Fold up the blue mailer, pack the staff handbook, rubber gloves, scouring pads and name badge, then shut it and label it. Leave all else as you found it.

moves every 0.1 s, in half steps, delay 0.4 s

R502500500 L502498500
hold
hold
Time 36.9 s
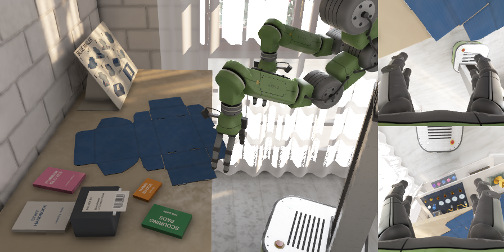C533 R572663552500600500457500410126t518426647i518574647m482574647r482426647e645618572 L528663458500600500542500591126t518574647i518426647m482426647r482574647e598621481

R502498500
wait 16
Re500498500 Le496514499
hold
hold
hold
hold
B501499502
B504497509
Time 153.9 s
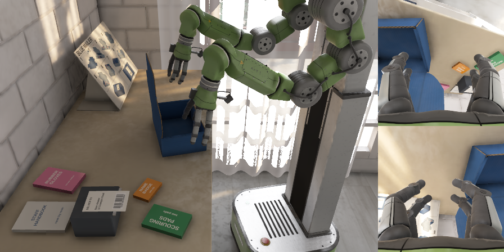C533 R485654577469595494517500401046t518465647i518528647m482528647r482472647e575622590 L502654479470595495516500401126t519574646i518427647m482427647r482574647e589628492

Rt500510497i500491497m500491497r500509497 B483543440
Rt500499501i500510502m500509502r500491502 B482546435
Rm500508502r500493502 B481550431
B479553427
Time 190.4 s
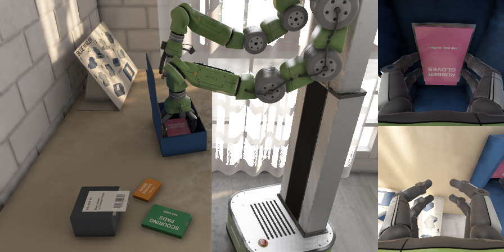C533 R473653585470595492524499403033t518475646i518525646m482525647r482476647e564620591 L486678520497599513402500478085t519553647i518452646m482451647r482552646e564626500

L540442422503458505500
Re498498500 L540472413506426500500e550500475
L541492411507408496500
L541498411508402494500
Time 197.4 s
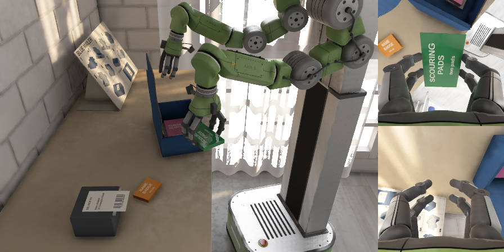C533 R473653586470595492524500403033t518475646i518525646m482525647r482476647e564620591 L507653476495600506586501551074t519547647i518457646m482457646r482546646e582609491

L457510621502526500500
L459520613502516500500
L469532589
L481536559501502502500
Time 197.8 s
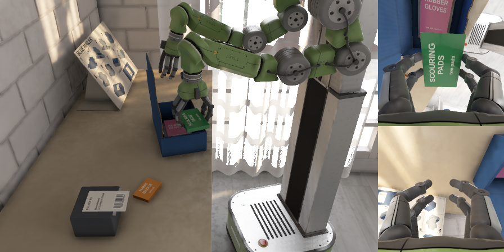C533 R473653586470595492524500403033t518475646i518525646m482525647r482476647e564620591 L496654504498600507596500526074t519547647i518457646m482457646r482546646e574607496

L491524529
hold
hold
hold
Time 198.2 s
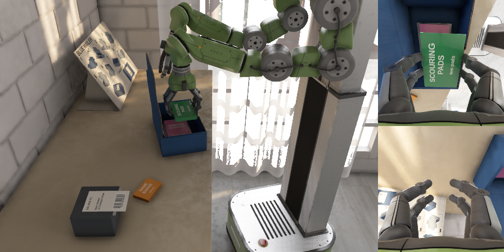C533 R473654586470595492524500403033t518475646i518525646m482525647r482476647e564620591 L491660520499600507598499522074t519547647i518457646m482457646r482546646e566608501

hold
hold
L502500499
hold
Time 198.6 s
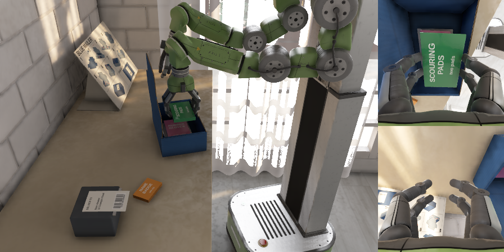C533 R473653586470595492524500403033t518475646i518525646m482525647r482476647e565620591 L490661521498600507598500522074t519547647i518457646m482457646r482546646e566609502

hold
hold
L493516496
L484538492
L484560492
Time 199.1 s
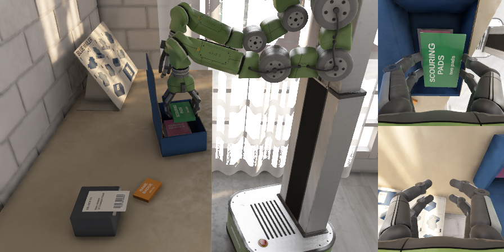C533 R473653586470595492524500403033t518475646i518525646m482525647r482476647e564620591 L490661521498600507598500522074t519547647i518457646m482457646r482546646e566609502

L489570495
L495558497
L500534498
L502512499
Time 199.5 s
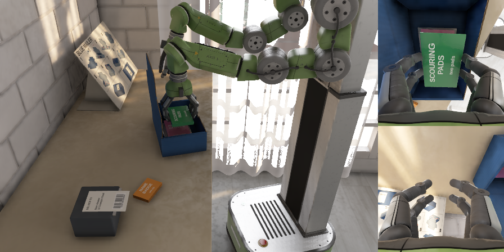C533 R473653586470595492524500403033t518475646i518525646m482525647r482476647e564620591 L487669520499600507598500522074t519547647i518457646m482457646r482546646e564611502

hold
hold
hold
Lt500492500i500515499m500515499r500483499
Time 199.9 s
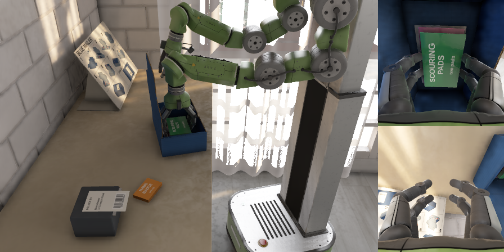C533 R473653586470595492524500403033t518475646i518525646m482525647r482476647e565620591 L486677520498600507598500522074t519547647i518457646m482457646r482546646e564615502

L502502500t500497500i500505500m500505500r500494500
L502500500t500501500i500499500m500499500r500501500
L502496500t500501500i500499500m500499500r500501500
L502488499t500502500i500499500m500499500r500501500
L502470499t500502500i500498500m500498500r500502500
L509432498t500504500i500494500m500494500r500504500
L517404488t500503500
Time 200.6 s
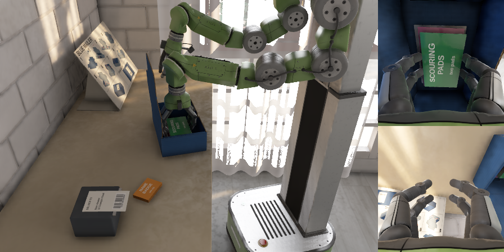C533 R473653586470595492524500403033t518475646i518525646m482525647r482476647e564620591 L486677520498600507598500522077t519548647i518455646m482455646r482548646e564615502

L534428447500504500500t500501500m500497500r500501500
L549470403498508500500t500499500
Re498498500 L555494380496516499500e548520465
L554498375494524499500
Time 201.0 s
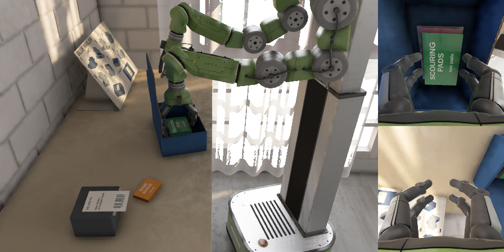C533 R473653586470595492524500403033t518475646i518525646m482525647r482476647e564620591 L487667519498600507598501522084t519552647i518451646m482451647r482551647e565610501

L554500375492526498500
L552498375492526500500
L542498374492528500500
L525498376492528498500
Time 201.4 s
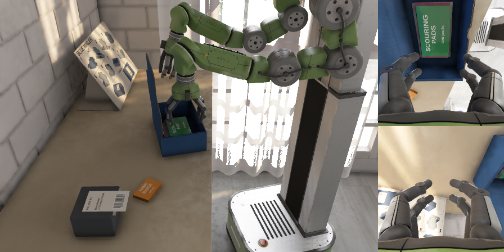C533 R473653586470595492524500403033t518475646i518525646m482525647r482476647e565619591 L498661497498600506599502511086t519551647i518449646m482449646r482551647e576612494

L484498383492526498500
L441500390492526500500
L411498403491528502500
L397498416491528502500
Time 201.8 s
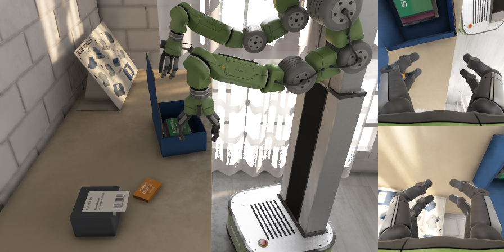C533 R473653586470595492524500403033t518475646i518525646m482525647r482476647e564619591 L506660471498600502600502491086t519551647i518449646m482449646r482551647e580614489

L388498439491526502500
L382504460491526504500
L394534477491522504500
L414566489493516504500
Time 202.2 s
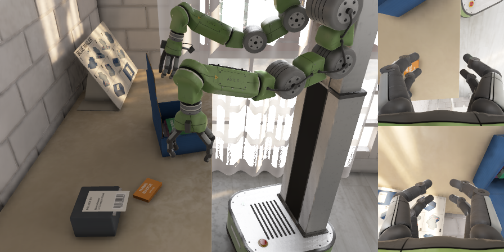C533 R473653586470595492524500403033t518475646i518525646m482525647r482476647e564619591 L493661452499600498597501474086t519551647i518449646m482449646r482551647e562612479

L447576497
L476564498
L494538500
L502512500
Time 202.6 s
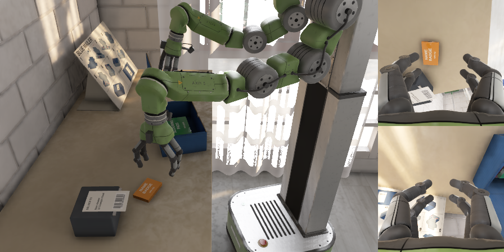C533 R473653586470595492524500403033t518475646i518525646m482525647r482476647e565619591 L470666443499600494591499459086t519551647i518449646m482449646r482551647e542607474

hold
L502500500
hold
hold
